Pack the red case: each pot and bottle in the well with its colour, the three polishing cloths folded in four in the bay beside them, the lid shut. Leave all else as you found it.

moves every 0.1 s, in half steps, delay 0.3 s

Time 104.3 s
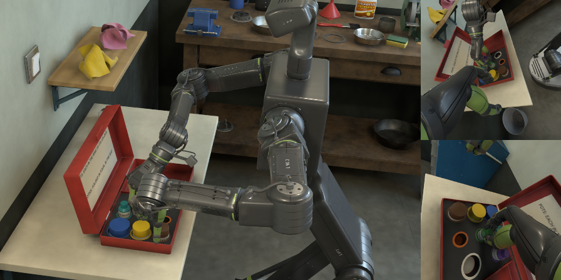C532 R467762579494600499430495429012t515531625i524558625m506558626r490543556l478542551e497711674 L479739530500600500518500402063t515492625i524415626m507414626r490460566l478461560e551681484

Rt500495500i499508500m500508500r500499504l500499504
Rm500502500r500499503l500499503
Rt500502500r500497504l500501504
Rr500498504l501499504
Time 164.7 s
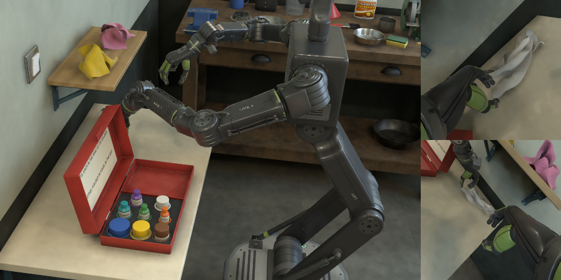C532 R478742739483598494408482466040t515519624i524575626m506574625r490540566l479539559e560714805 L432768682500600500597500477036t515478624i524427625m506428625r490460566l478460560e510719620

L501518502
L502512499
L502510499
L501506496
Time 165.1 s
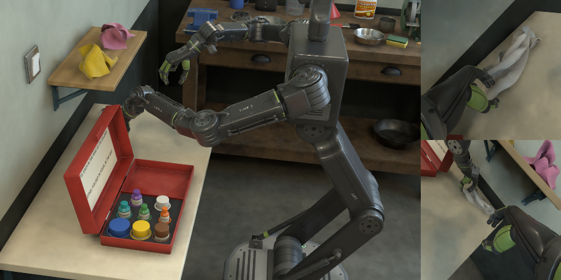C532 R478742739483598494408482466040t515519624i524575626m506574625r490540566l479539559e560714805 L432773684500600500597500477036t515478624i524427625m506428625r490460566l478460560e510721623

L502504499
hold
hold
Lt500498500i500501500
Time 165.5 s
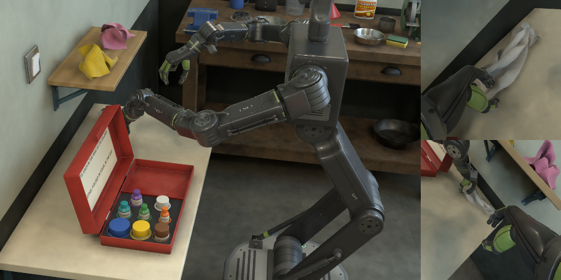C532 R478741739483598494408482466040t515519624i524575626m506574625r490540566l479539559e560715805 L432776684500600500597500477035t515478624i524428625m506428625r490460566l478460560e510722623

Lt500491499i500504500m500503500r500500499l501500499
Lt500497500i500501500m500501500r499500500l501500500
Lt501491498i500505499m500505499r500500498l500500498
Lt500499500i500501500m500500501r500500501l500501500
Lt500494499i500503500m500502500r500500499l500500499
